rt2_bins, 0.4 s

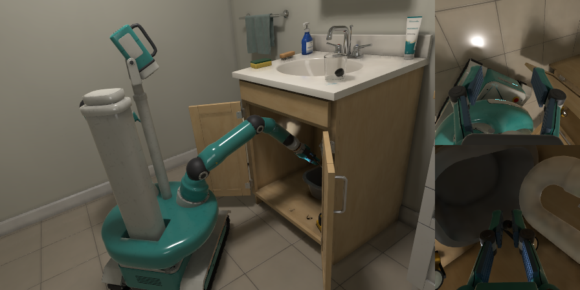R 500 -721 318, 24 -64 -73, 55 -53 65, 12. L 445 305 555, 21 -24 -95, 53 -79 32, 65. Camera -986 -673 1185, 85 30 -43, 26 -96 -14

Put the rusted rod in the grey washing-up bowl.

0 132 118 99 129 128 128 255 128 128 128 128 128 128 81
